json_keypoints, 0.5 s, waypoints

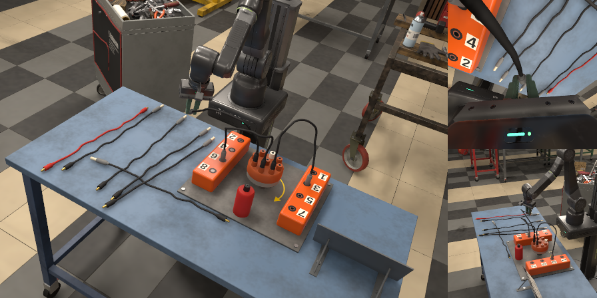R 443 -59 176, -9 -16 -98, 60 -80 7, 15. Base. Camera 1569 529 1028, -73 -29 -62, -46 88 14
{"arm": {"points": [454.6, -39.6, 293.6, 432.8, -45.0, 174.5, 454.0, -73.0, 177.0]}, "base": [0.0, 0.0, 0.000]}

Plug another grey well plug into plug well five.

{"arm": {"points": [474.0, 34.2, 403.2, 455.4, 5.9, 287.6, 459.0, -13.1, 293.5]}, "base": [0.0, -0.1, 0.000]}
